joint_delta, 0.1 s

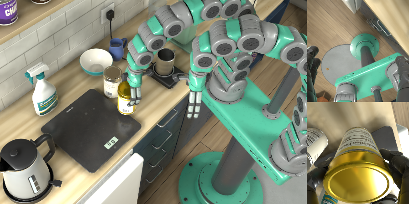R joints 10 4 0 24 0 21 -92, 553 -304 1040, 16 -2 -99, 15 99 0, 68, tips 0 -43 145, 12 42 146, -12 43 146. L joints -29 5 -6 16 11 35 93, 427 -90 1182, 0 0 -100, -52 -85 0, 126, tips 0 75 145, 12 -74 147, -12 -74 147. Camera 1082 460 2251, -40 -45 -80, -83 56 9

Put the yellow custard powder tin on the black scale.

R489527512469485513471485t500534492i500472495m500473495
